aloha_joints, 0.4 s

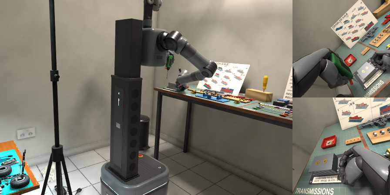R joints 39 45 -80 109 3 -37 142, 499 63 829, -1 81 -58, 93 -21 -31, 0, tips 17 37 107, 24 51 108, 6 44 69, -13 41 61. L joints 71 93 -64 124 -105 58 -134, 498 185 1040, 1 1 -100, -98 17 0, 36, tips 17 -18 123, 26 -70 124, 6 -70 125, -16 -87 121. Torso joints 661. Base. Camera -980 -1182 1135, 65 73 -21, 75 -66 5
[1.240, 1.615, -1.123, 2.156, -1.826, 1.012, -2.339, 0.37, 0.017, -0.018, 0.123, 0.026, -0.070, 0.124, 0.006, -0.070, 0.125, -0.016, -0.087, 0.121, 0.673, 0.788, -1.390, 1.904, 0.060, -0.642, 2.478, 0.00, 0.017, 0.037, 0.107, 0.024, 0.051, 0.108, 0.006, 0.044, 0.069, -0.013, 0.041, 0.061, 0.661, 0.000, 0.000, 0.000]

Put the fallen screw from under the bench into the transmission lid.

[1.242, 1.615, -1.121, 2.157, -1.824, 1.015, -2.338, 0.21, 0.022, -0.055, 0.111, 0.024, -0.046, 0.116, 0.006, -0.055, 0.119, -0.016, -0.087, 0.121, 0.744, 0.760, -1.440, 1.943, 0.073, -0.831, 2.412, 0.10, 0.017, 0.028, 0.107, 0.025, 0.065, 0.109, 0.006, 0.044, 0.074, -0.013, 0.041, 0.066, 0.661, 0.000, 0.000, 0.000]
